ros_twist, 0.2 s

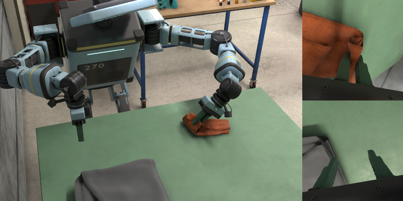R 598 -194 163, 9 -1 -100, -99 6 -9, 61. L 534 308 37, -3 -67 -75, -5 -74 67, 12. Base. Camera 1702 -267 1091, -77 24 -59, 30 95 0

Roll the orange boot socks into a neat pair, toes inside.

right_twist: {linear: {x: 0.000, y: 0.000, z: 0.000}, angular: {x: 0.00, y: 0.00, z: 0.00}}
right_gripper: {position: 0.061}
left_twist: {linear: {x: 0.005, y: 0.015, z: -0.005}, angular: {x: -0.48, y: 0.02, z: -0.11}}
left_gripper: {position: 0.008}
cmd_vel: {linear: {x: 0.000, y: 0.000}, angular: {z: 0.00}}
